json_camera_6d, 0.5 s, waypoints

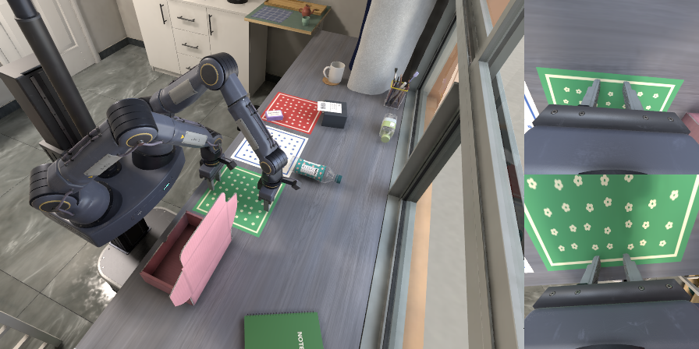R -184 32 1125, -4 66 75, -40 68 -62, 40. L 27 106 1069, -4 66 75, -40 68 -62, 40. Base. Camera 891, 4 -66 -75
{"right": {"position": [-0.184, 0.032, 1.125], "rotation": [0.917, 0.320, -0.238, -0.397, 0.675, -0.622], "gripper": 0.040}, "left": {"position": [0.027, 0.106, 1.069], "rotation": [0.916, 0.324, -0.235, -0.398, 0.679, -0.617], "gripper": 0.040}, "base": [0.000, 0.000, 0.000]}

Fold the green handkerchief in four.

{"right": {"position": [-0.184, 0.037, 1.130], "rotation": [0.917, 0.320, -0.239, -0.397, 0.676, -0.620], "gripper": 0.040}, "left": {"position": [0.027, 0.112, 1.075], "rotation": [0.916, 0.323, -0.236, -0.398, 0.678, -0.617], "gripper": 0.040}, "base": [0.000, 0.000, 0.000]}
